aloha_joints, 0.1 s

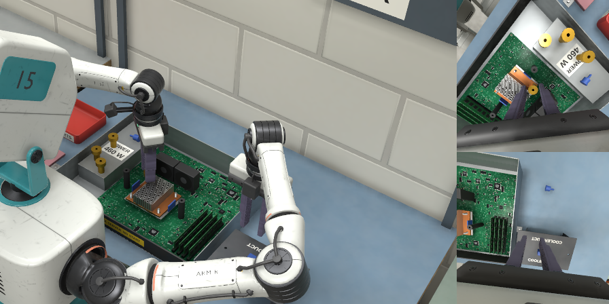R joints 123 59 -106 103 -70 99 -138, 428 -306 100, 0 0 -100, 3 -100 0, 34. L joints 103 14 -89 87 -78 95 -145, 452 17 52, 0 0 -100, 62 79 0, 34. Torso joints 218. Base. Camera -529 -819 1265, 64 40 -66, 58 -81 7
[1.799, 0.245, -1.552, 1.514, -1.356, 1.657, -2.525, 0.27, 2.154, 1.027, -1.843, 1.796, -1.226, 1.729, -2.414, 0.27, 0.218, 0.000, 0.000, 0.000]

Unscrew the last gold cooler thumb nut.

[1.801, 0.244, -1.553, 1.516, -1.357, 1.657, -2.521, 0.00, 2.154, 1.027, -1.843, 1.797, -1.226, 1.729, -2.414, 0.27, 0.218, 0.000, 0.000, 0.000]
